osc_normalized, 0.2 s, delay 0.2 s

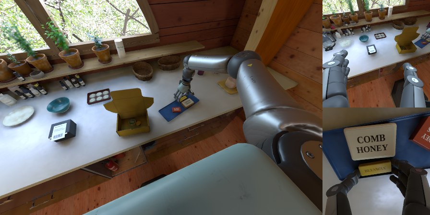R 629 -403 21, 3 2 -100, -20 98 2, 72, tips 0 -46 145, 23 41 147, 0 44 147, -23 40 146. L 241 471 428, 82 -24 -52, -33 -94 -9, 126, tips 0 76 145, 23 -74 147, 0 -74 147, -23 -74 147. Base. Head -21 51. Camera 123 -27 657, 58 -23 -78, -36 -93 0

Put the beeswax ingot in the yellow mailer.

[-0.002, 0.004, 0.115, 0.000, 0.000, 0.000, 0.12, 0.000, 0.007, -0.003, 0.000, -0.011, 0.000, 0.000, -0.007, -0.002, 0.000, -0.009, 0.001, 0.000, 0.000, 0.000, 0.000, 0.000, 0.000, -1.00, 0.000, 0.000, 0.000, 0.000, 0.000, 0.000, 0.000, 0.000, 0.000, 0.000, 0.000, 0.000, 0.000, 0.000, 0.000, 0.000, 0.000]
